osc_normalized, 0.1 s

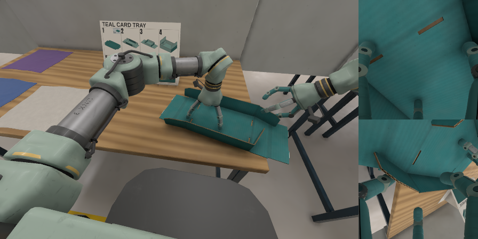R 570 -266 879, 16 62 -77, 19 74 64, 80, tips 0 -48 147, 42 24 147, -41 24 147. L 548 -28 814, 0 0 -100, 97 -25 0, 142, tips 0 83 146, 71 -41 147, -71 -41 146. Base. Head 10 48. Camera 101 12 1274, 65 12 -75, 18 -98 0

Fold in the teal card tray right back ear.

[-0.034, 0.036, 0.000, 0.000, 0.000, 0.000, -0.13, 0.000, 0.000, 0.000, 0.000, 0.000, 0.000, 0.000, 0.000, 0.000, 0.000, 0.000, 0.000, 0.000, 0.000, 0.000, -0.88, 0.000, -0.005, 0.008, 0.000, 0.000, 0.000, 0.000, 0.000, 0.000, 0.000, 0.000, 0.000, 0.000, 0.000]
